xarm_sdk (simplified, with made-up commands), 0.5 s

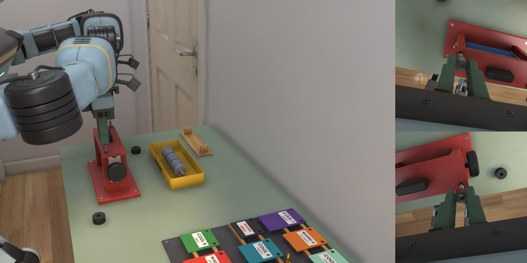R 421 -38 969, 0 0 -100, 26 -96 0, 17. L 419 121 970, 0 0 -100, 27 -96 0, 17. Base. Camera 564 -938 1381, 9 91 -41, 100 -10 0
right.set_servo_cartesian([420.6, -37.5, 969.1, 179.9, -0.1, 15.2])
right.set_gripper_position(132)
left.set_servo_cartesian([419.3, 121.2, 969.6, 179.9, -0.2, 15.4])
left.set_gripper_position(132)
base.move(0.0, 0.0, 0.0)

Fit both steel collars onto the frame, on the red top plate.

right.set_servo_cartesian([421.3, -38.2, 956.3, 179.9, -0.2, 15.3])
right.set_gripper_position(101)
left.set_servo_cartesian([418.5, 122.0, 956.2, 179.9, -0.3, 15.4])
left.set_gripper_position(97)
base.move(0.1, 0.1, 0.0)
